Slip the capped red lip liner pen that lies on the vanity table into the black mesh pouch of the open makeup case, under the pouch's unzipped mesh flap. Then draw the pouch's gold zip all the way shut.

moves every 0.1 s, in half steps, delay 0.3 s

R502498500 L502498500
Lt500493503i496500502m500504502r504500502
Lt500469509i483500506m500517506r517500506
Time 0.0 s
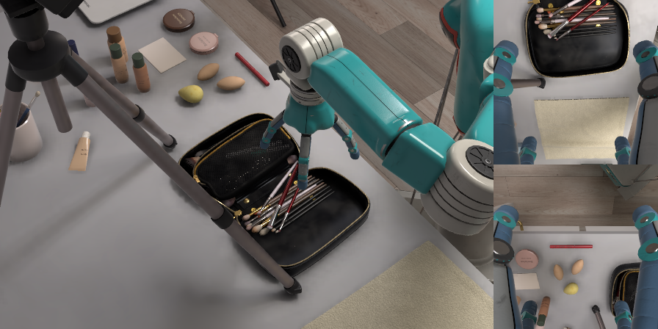C551 R510733572500600499481499402126t500427623i572500623m500572623r428500623e554690628 L514736451500600500519500598126t500573623i573500623m500427623r427500623e562694397

Lt500442506i465500509m500535509r535500509
Lt500425491i455500506m500545506r545500506
Lt500436480i460500502m500540502r540500502
hold
Li491500499m500509499r509500499
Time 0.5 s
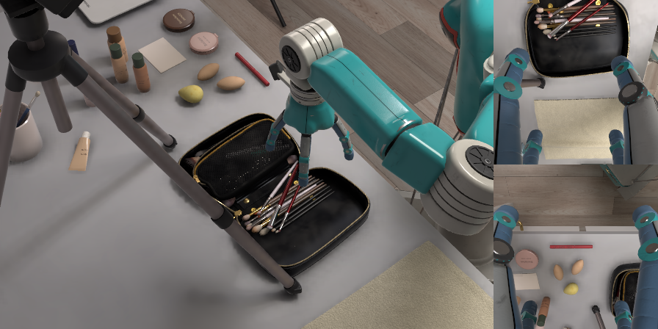C551 R510733572500600499481499402126t500427623i572500623m500572623r428500623e554690628 L514736451500600500519500598087t500542632i558500629m500442629r442500629e562694397

Lt500496497i500500499m500505498r500500499
Lt500501500i492500492m500508492r508500492
Lt500510506i494500478m500509478r506500478
Lt500517509i500500465m500504465r500500465
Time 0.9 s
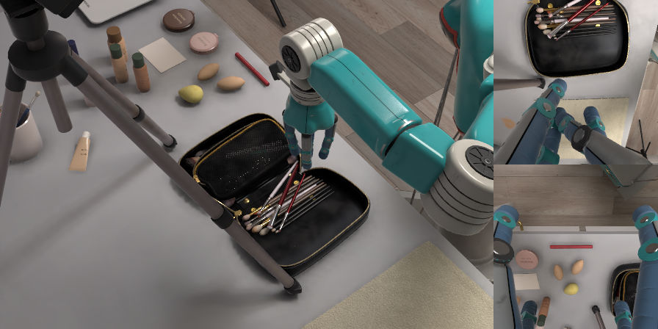C551 R510733572500600499481499402126t500427623i572500623m500572623r428500623e554690628 L514736451500600500519500598000t500483615i521500631m500476632r479500631e562694397

Lt500516508i507500470m500502468r493500470
Lt500515507i507500484m500503477r493500484
Lt500505501i504500496m500498490r496500496
Li502500497m500498495r498500497
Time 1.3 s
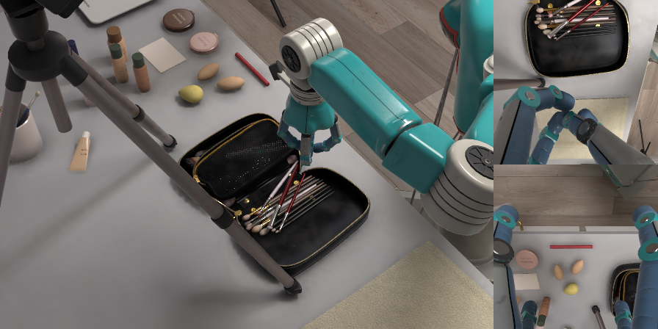C551 R510733572500600499481499402126t500427623i572500623m500572623r428500623e554690628 L514736451500600500519500598000t500487617i511500610m500478617r489500610e562694397

hold
L495502513498496500500
L484510538496492499500i501500499r499500499
L473518562494488501500
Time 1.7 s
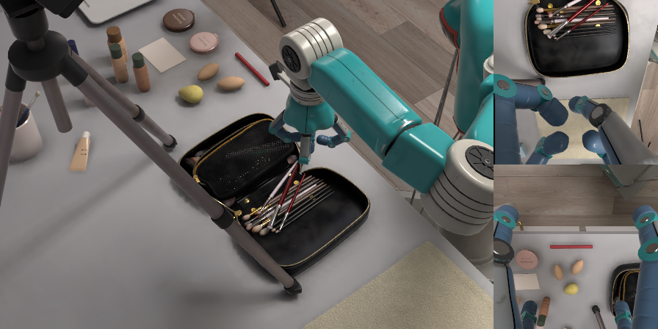C551 R510733572500600499481499402126t500427623i572500623m500572623r428500623e554690628 L514736451500600500519500598005t500500623i518500593m500481592r482500593e562694397

L463524580490484500500
L462526588490480500500
L461528592490480500500
L461528592490480500500
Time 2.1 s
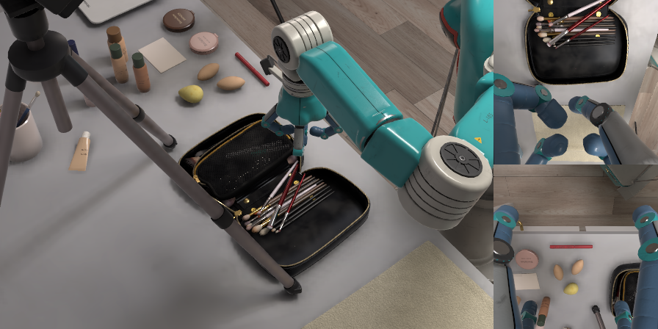C551 R510733572500600499481499402126t500427623i572500623m500572623r428500623e554690628 L511739459501600497513503599006t500500623i519500591m500480591r481500591e552696402

L459528592490480500500
L460528590490480500500e446496597
L462530590490480500500e455490603
L462530590490480500500e460502610
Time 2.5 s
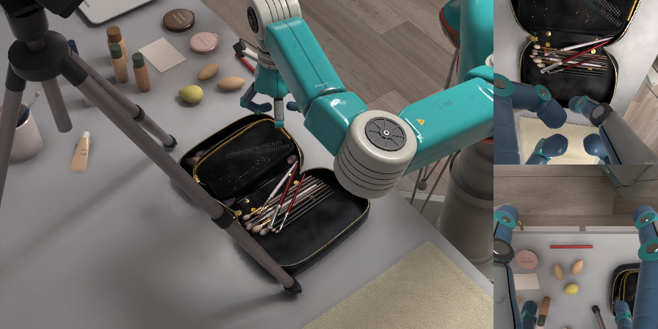C551 R510733572500600499481499402126t500427623i572500623m500572623r428500623e554690628 L502745478503599489498511599006t500500623i519500591m500480591r481500591e533701420

L460536588490480500500e468516610
Re500500500 L463550574490478500500e475530603
L468568557488478500500
L476574530490480500500
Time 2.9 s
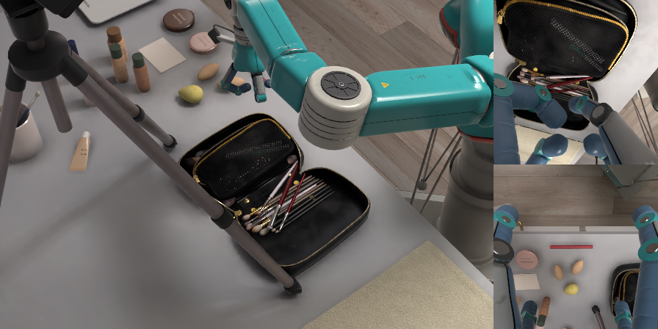C551 R510733572500600499481499402126t500427623i572500623m500572623r428500623e554690628 L493753498506598481483520597006t500500623i519500591m500480591r481500591e522701444

L487570505494484501500
R502496498 L493556495496490501500
L495538493496492501500
L499520496
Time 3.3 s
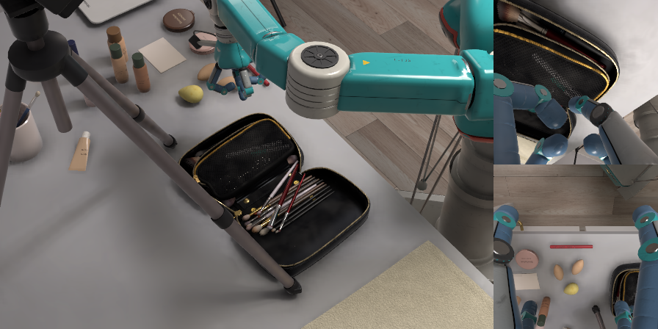C551 R510733572500600499481499402126t500427623i572500623m500572623r428500623e554690628 L485767511511596474468528590006t500500623i519500591m500480591r481500591e518709463

L500506498
hold
hold
L502496500
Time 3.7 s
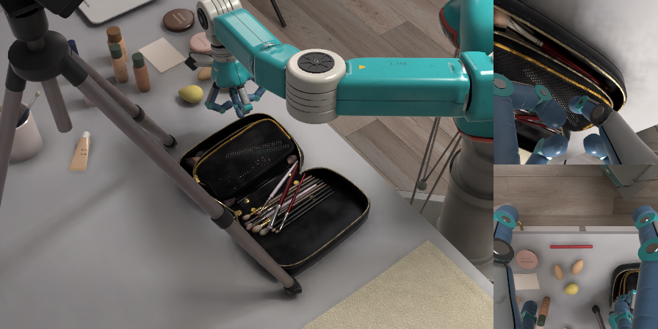C551 R510733572500600499481499402126t500427623i572500623m500572623r428500623e554690628 L484776510512595472462531587006t500500623i519500591m500480591r481500591e518715465

hold
hold
L504494501
hold
